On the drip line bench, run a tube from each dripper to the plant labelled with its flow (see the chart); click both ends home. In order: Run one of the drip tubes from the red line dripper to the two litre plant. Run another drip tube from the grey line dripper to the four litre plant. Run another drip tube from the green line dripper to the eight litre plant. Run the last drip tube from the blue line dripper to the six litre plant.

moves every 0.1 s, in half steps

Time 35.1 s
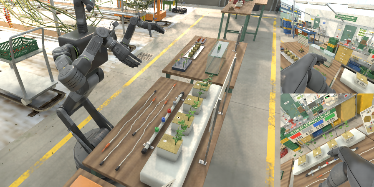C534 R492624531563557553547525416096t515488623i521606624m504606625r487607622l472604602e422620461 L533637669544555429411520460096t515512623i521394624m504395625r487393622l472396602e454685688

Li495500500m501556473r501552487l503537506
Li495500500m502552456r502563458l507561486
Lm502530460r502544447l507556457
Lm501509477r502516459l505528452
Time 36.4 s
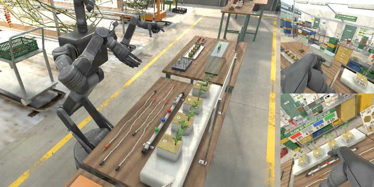C534 R492624531563557553547525416096t515488623i521606624m504602625r487606622l472604602e422620461 L533637669544555429411520460072t515512623i515395624m506457575r490460567l479461560e454685688

Ri495500500m501444473r501448487l503463506
Ri495500500m502448456r502437457l507439486
Rm501470460r502456447l507444457
Rr502484459l505472452
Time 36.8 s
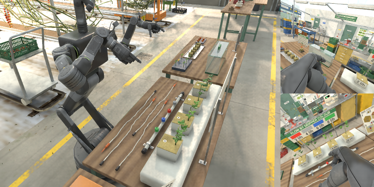C534 R492624531563557553547525416072t515488623i515605624m506544582r489540577l480539579e422620461 L533637669544555429411520460072t515512623i515395624m506457575r490460566l479461560e454685688

Rm501498492r501498486l501496470
Rm501499494r500500498l500501493
Rr500500498l500500498
Rm500500497r500500498l500500498
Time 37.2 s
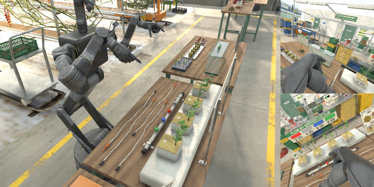C534 R492624531563557553547525416072t515488623i515605624m506543575r490540569l479539561e422620461 L533637669544555429411520460072t515512623i515395624m506457575r490460566l479461560e454685688

Rr500500498l500500498
Rr500500498
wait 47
R501500498
R499502502504498501500
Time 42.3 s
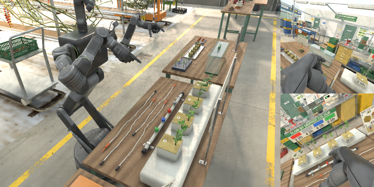C534 R492624532563557553547526416072t515488623i515605624m506543574r490540567l479539560e422620461 L533637669544555429411520460072t515512623i515395624m506457575r490460566l479461560e454685688

R499508508511496506500
R498512512518494509500e492504497
R495516520524492511500e486502493
R493518525531492513500e486506493
